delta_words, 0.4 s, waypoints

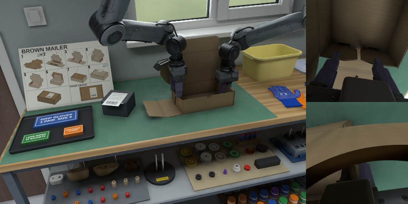R 312 555 1026, 0 100 0, 97 0 24, 13. L 77 497 975, -1 100 0, 21 0 -98, 65. Base. Camera 1376, -3 49 87, 100 6 0

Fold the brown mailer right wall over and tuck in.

R down 12 away 1 tipaway 0 close 5 L left 2 down 8 near 3 tipnear 1 open 1 B500500500
